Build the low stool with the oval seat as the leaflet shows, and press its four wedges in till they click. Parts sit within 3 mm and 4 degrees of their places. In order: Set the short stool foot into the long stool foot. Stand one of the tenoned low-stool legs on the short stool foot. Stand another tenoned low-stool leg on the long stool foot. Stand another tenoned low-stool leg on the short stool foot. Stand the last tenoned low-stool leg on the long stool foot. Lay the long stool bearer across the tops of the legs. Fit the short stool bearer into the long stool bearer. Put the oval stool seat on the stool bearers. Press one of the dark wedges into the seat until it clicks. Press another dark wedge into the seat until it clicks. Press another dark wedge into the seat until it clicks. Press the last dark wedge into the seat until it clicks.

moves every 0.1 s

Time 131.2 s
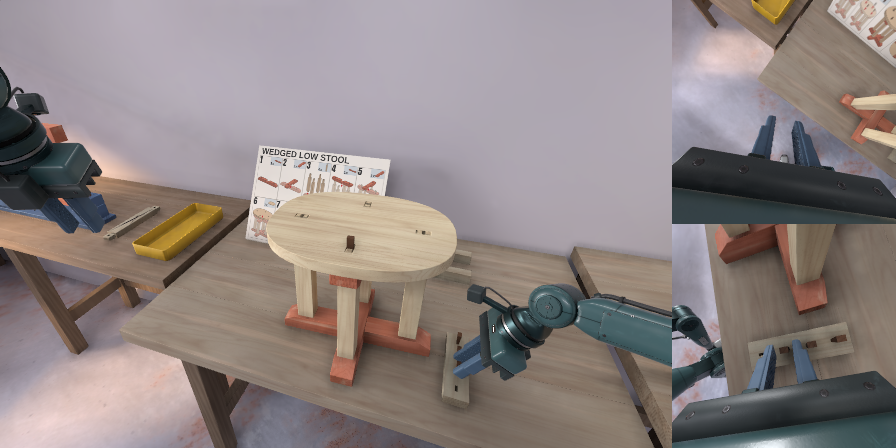C531 R555637347453587514531502595024e621566279 L408561349493594534599504511024e380529265

hold
R500500500
R500500500500500500476
hold
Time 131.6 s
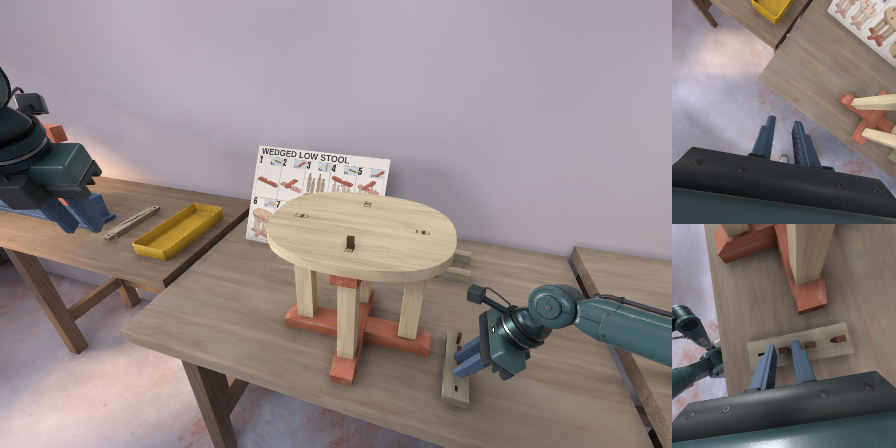C531 R555637347453587514531502595017e621566279 L408561349493594534599504511024e380529265

hold
hold
R500498500
R500489500
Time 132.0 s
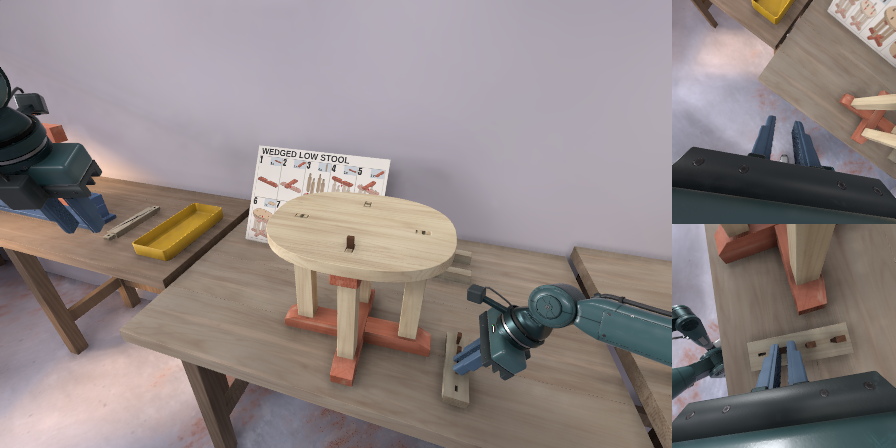C531 R555637347453587514531502595010e621566279 L408561349493594534599504511024e380529265

R498478498
R492465487
R486456476
R481454466
